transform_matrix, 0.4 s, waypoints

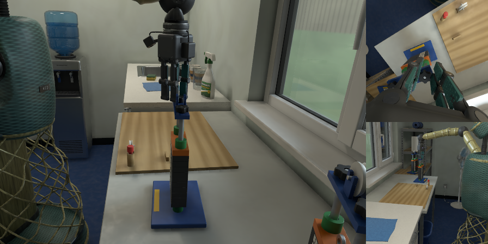R 869 -295 313, 1 0 -100, 34 94 0, 28. Base. Camera 1065 -971 494, -23 91 -35, 97 26 4
matrix: -0.942 0.335 0.010 0.869 0.335 0.942 -0.003 -0.295 -0.010 0.000 -1.000 0.313; gripper: 0.028
base: 0.000 0.000 0.000

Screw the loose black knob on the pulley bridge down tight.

matrix: -0.808 0.589 0.008 0.872 0.589 0.808 -0.005 -0.290 -0.009 0.001 -1.000 0.313; gripper: 0.012
